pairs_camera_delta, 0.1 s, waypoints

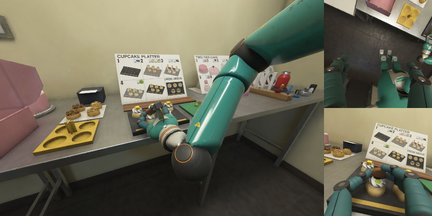R -45 14 398, -42 -36 83, 87 -42 26, 25, tips 0 -22 145, 12 14 144, -12 25 147. L -341 -156 -88, 1 91 41, 77 -26 58, 126, tips 0 75 145, 12 -74 147, -12 -74 147. Base. Head -39 24. Camera 233, 0 -91 -41

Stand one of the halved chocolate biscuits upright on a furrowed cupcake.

R: position x=+0 y=+3 z=+1 rotation rx=+0.0 ry=-0.2 rz=+0.6 grip=-15 thumb thumb_x=+0 thumb_y=+9 thumb_z=-3 index index_x=+0 index_y=+0 index_z=+0 middle middle_x=+0 middle_y=-14 middle_z=-4 | L: position x=+0 y=+0 z=+0 rotation rx=+0.1 ry=-0.2 rz=+0.4 | base forward=+1 left=+0 turn_left=+0.0 | head pan=+0.8 tilt=-0.3
